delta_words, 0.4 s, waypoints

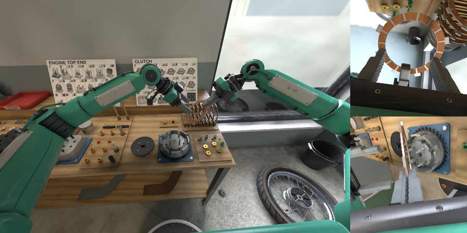R 141 307 439, -70 71 -4, 71 71 4, 2. L 57 308 432, 71 70 4, -5 -1 100, 72. Base. Camera 546, 0 65 76, 100 0 0

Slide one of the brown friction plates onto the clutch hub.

R right 0 close 2 L right 3 down 4 B500500500
